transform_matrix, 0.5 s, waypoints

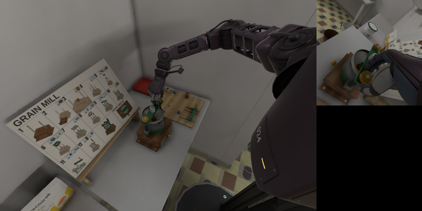R 427 -308 212, 0 0 -100, 23 97 0, 35, tips 12 15 104, 20 63 105, 5 63 105, -8 34 56, -18 32 50. Base. Camera 262 182 742, 22 -63 -74, -96 -29 -4
matrix: -0.973 0.233 -0.004 0.427 0.233 0.973 -0.003 -0.308 0.004 -0.004 -1.000 0.212; gripper: 0.035; thumb: 0.012 0.015 0.104; index: 0.020 0.063 0.105; middle: 0.005 0.063 0.105; ring: -0.008 0.034 0.056; little: -0.018 0.032 0.050
base: 0.000 0.000 0.000

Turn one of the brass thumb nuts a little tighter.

matrix: -0.992 -0.123 -0.004 0.428 -0.123 0.992 0.000 -0.307 0.004 0.001 -1.000 0.211; thumb: 0.013 0.015 0.104; index: 0.020 0.064 0.105; middle: 0.006 0.064 0.105; little: -0.017 0.032 0.049
base: 0.000 0.000 0.001
